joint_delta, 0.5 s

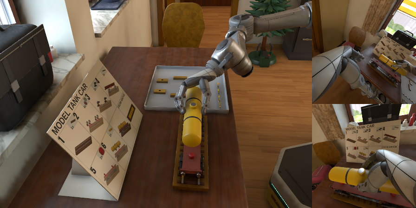R joints 77 31 -70 85 36 -57 121, 817 66 170, 25 63 -73, 92 -39 -2, 47, tips 13 17 134, 25 78 135, 7 83 136, -12 83 131. L joints -52 101 55 135 72 -30 109, 532 351 291, 31 -76 -57, -88 -46 12, 104, tips 9 10 133, 25 -112 135, 6 -113 135, -11 -113 131. Torso joints 576. Base. Camera 1066 740 707, -15 -80 -58, -97 22 -5

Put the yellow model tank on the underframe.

R492480498484482503506485t502530493i498483496m500490498r500496499 B500500500
